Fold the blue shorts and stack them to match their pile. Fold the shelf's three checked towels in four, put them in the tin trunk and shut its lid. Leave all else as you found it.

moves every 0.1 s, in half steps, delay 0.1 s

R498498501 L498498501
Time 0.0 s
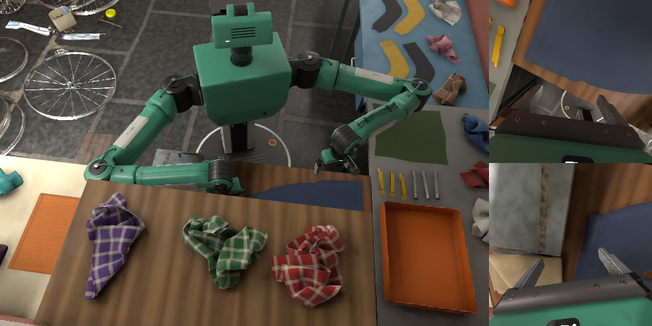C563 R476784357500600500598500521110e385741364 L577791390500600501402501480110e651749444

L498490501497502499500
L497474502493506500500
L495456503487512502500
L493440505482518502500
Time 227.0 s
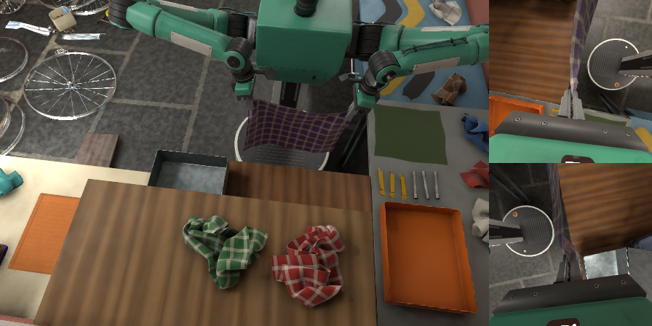C563 R501738425519597484485486402002e408674472 L583738412477597490516514598002e686680436

R499500503
L497498502
L497498502499498498500
hold
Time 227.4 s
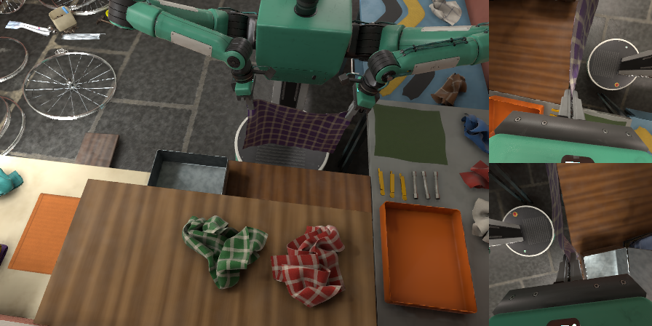C563 R501738425519597483485486402002e407674472 L582738412477597490516514598002e686680436

hold
R499498503
hold
hold
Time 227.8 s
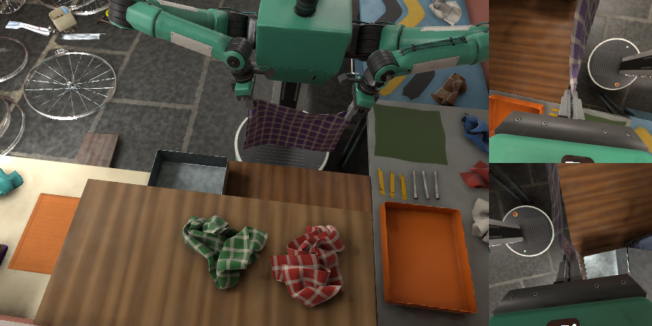C563 R501738425519597483485486402002e407674472 L582738412478597489515514598002e685679435

hold
hold
hold
hold
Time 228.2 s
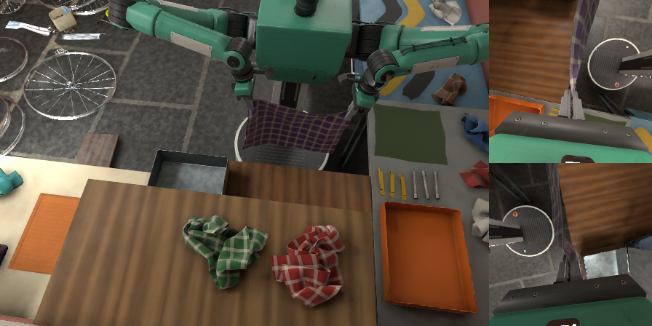C563 R501738425519597483485486402002e407674472 L582738412478597489515514598002e685679435

hold
hold
hold
hold
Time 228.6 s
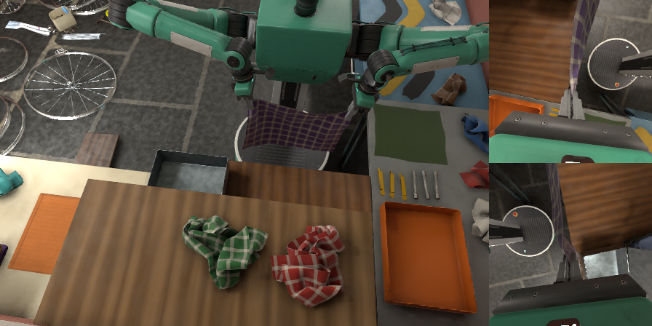C563 R501738425519597483485486402002e407674472 L582738412478597489515514598002e685679435

hold
hold
hold
hold
B498500500
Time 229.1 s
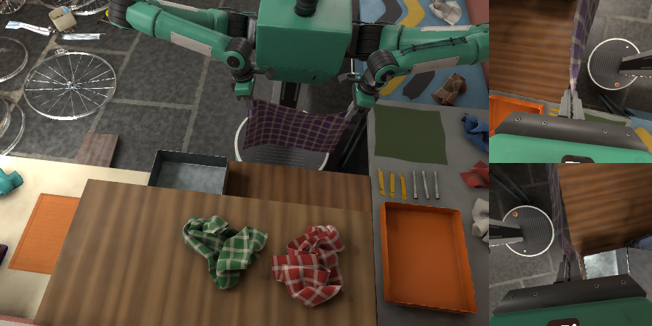C563 R501738425519597483485486402002e407674472 L582738412478597489515514598002e685679435

B488500501
B473500502
L502496511498500501500 B461500502
B460500502
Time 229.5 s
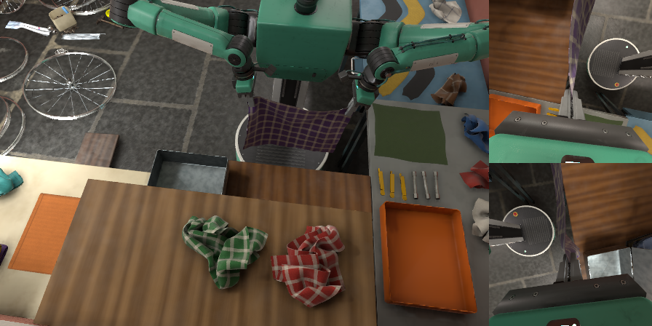C563 R503739431519597484485487402002e408674477 L584739419478597490515513598002e687679441

B469500501
B486500500
hold
hold
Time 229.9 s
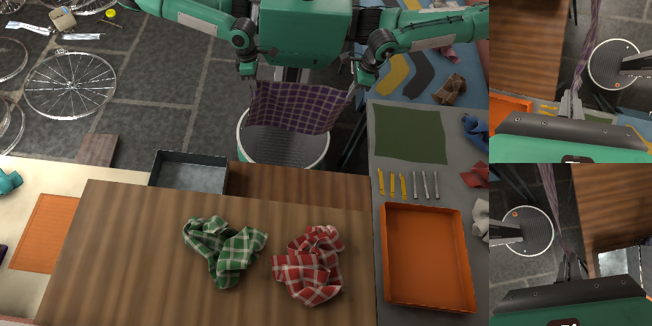C563 R505738444519597483485485402002e410674489 L586738432478597489515515598002e689679454

hold
hold
hold
hold
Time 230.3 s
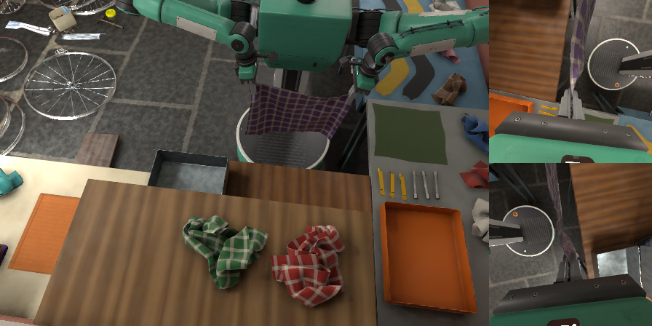C563 R505738442519597484485486402002e410674488 L586738430478597489515514598002e689679454

hold
hold
hold
hold
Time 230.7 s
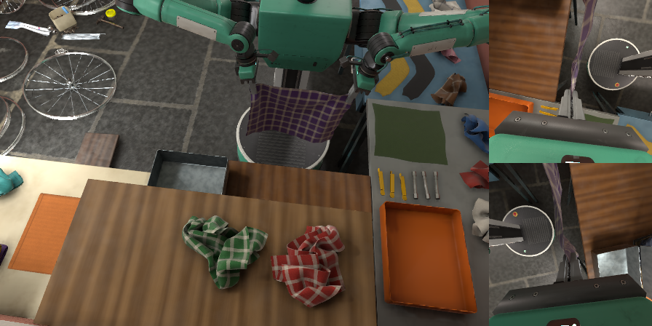C563 R504738442519597484485486402002e410674488 L586739430478597489515514598002e689679454

R498510497503500501500 L499510496503500498500
R496526483508500502500 L499524484509500496500
R493542471516500502500 L496542469513500494500
R491552465519500504500 L494552463517500493500
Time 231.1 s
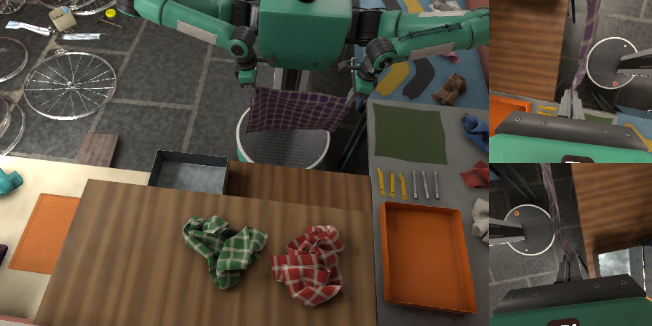C563 R504742440518598488485491402002e411675486 L586742428480598494515509598002e687680451

R490556463519502504500e518516449 L494556463519500492500e465506452
R492558464519502504500e521516449 L495556465518500490500e462506451
R492556467517500503500e521520449 L495556465516500492500e463512453
R492556467514500503500 L495556465514500493500e466516453
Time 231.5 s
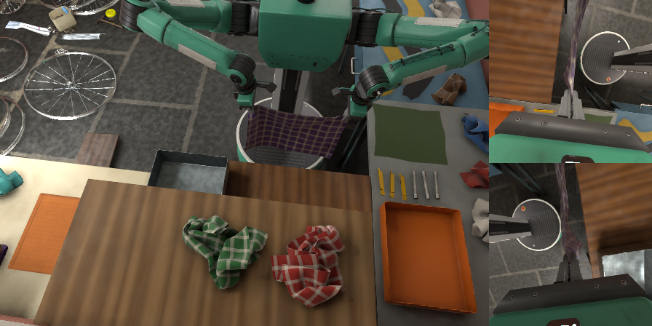C563 R502755432516599503485506401002e414679475 L584755419486599507515495599002e680681441

R494558466514500503500 L495558465513500494500e467520455
R494560466513500501500 L496558466511500495500e469522458
R494560466511500502500 L495558465509500496500e469528458
R494558466511500502500 L495558465509500496500e467528459
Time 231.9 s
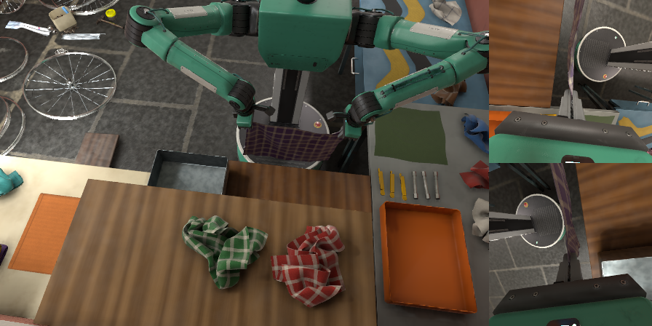C563 R500768424514598514485516402002e418684465 L583767411491598517515484598002e673685432

R495552460510500500500 L495554460509500496500e463528460
R493546454510500500500 L493546454511500498500e461528461
R491538448509500499500 L491538448511500498500e462528463
R492536445511500498500 L491536444511500498500e460532462
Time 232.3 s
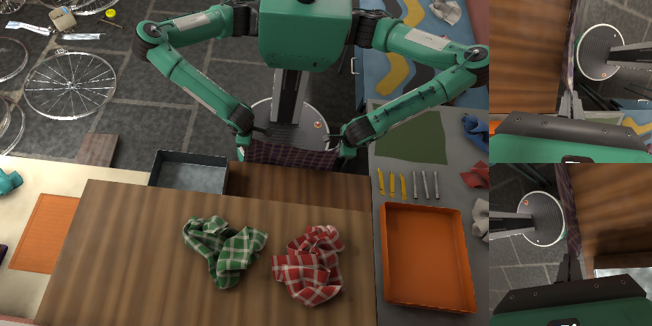C563 R499779414514597522485524404002e422691456 L582779401493597525515476596002e666691424

R492534442511500498500 L492534442509500499500e458534463
R492532442509500499500 L491532441509500499500e458532466
R492524438507500500500 L492524438507500500500e457530469
R490518436504500499500 L490518436504500499500e456528472
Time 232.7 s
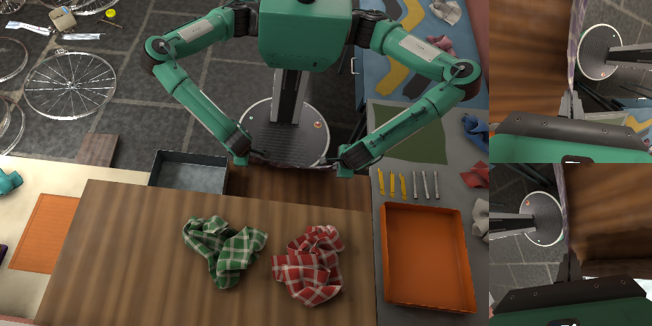C563 R497786401515594529485531406002e427698448 L580786388495594532515469594002e657698417

R492514442 L491514444e459526475
R493512451502500499500 L491512451502500499500e461524478
R494510463 L494508463e465520480
R496506473 L498506475e477514487
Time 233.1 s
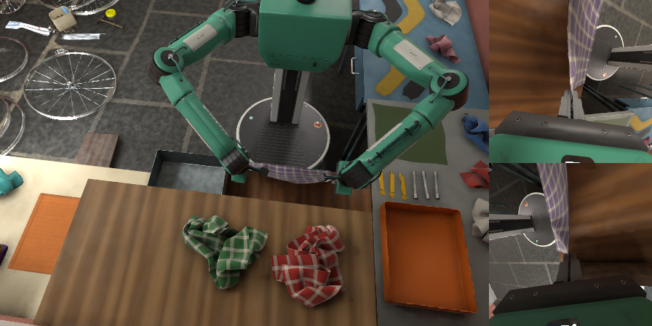C563 R495790389516594532485534407002e434704442 L578790376495594535515466593002e649703412

R498502489500500500500 L499502488500500500500e486508493
hold
hold
hold
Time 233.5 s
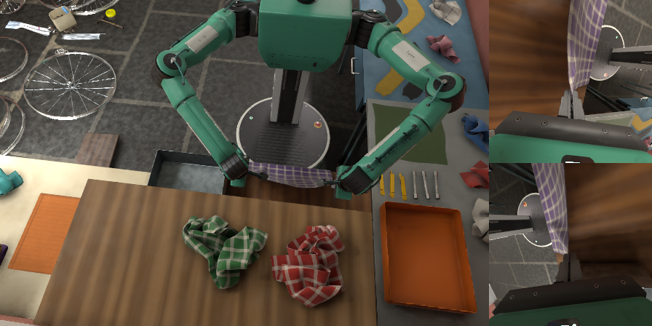C563 R494791386516594532485534407002e435705440 L578790373495594535515466593002e647704410

hold
hold
hold
hold
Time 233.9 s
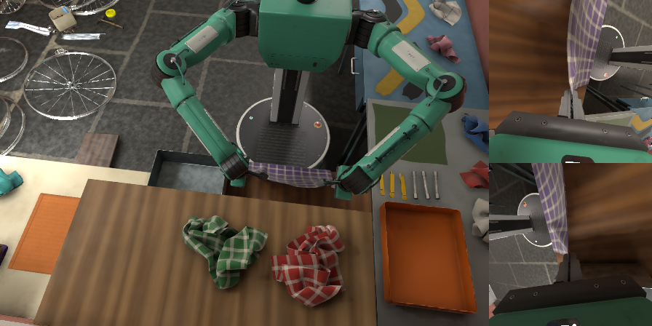C563 R494790386516594532485534407002e435705440 L578790373495594535515466593002e647704410

hold
hold
hold
hold
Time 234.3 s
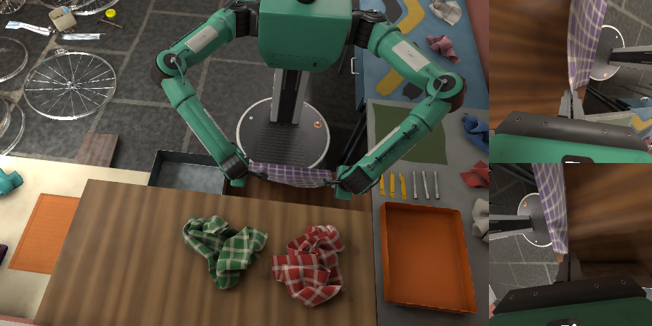C563 R494790386516594532485534407002e435705440 L578790373495594535515466593002e647704410

hold
hold
hold
hold
hold
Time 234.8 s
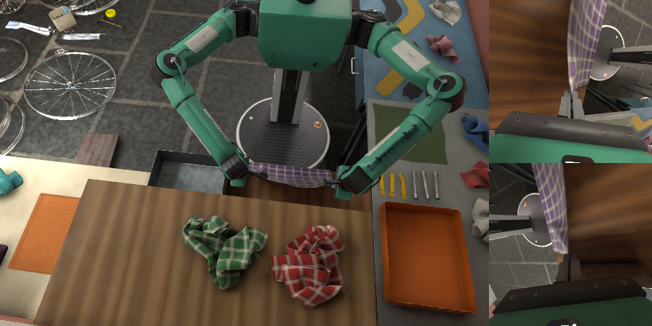C563 R494790386516594532485534407002e435705440 L578790373495594535515466593002e647704410

hold
hold
hold
R498498494498500501500 L498498494498500501500
R497498485494500502500 L497498485494500502500
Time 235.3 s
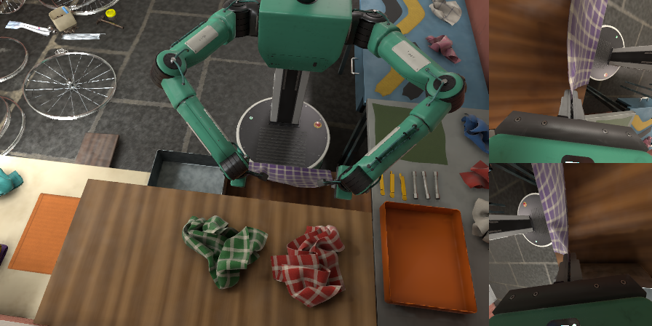C563 R494790386516594531485534407002e435705440 L578790373495594535515466593002e647704410

R498500475487500502500 L496500476487500502500
R496500469482500502500 L496500469482500502500
R494500470484500501500 L495500472484500501500
R495500475487500502500 L495500475487500502500
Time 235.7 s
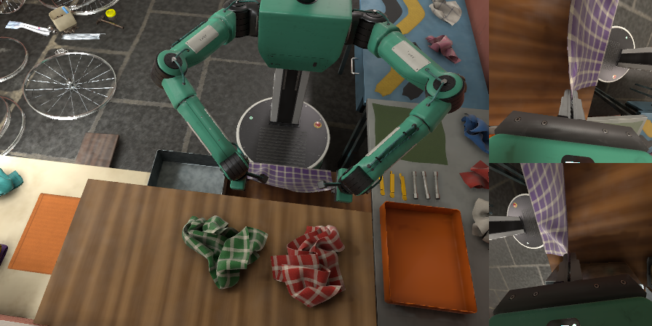C563 R494791380514596522485524404002e436705440 L577791367494596526515476596002e646704410

R496500481489500502500 L496500481489500502500
R498498487491500501500 L498498487492498503500
L501498494
R500498500 L500498500497500499500
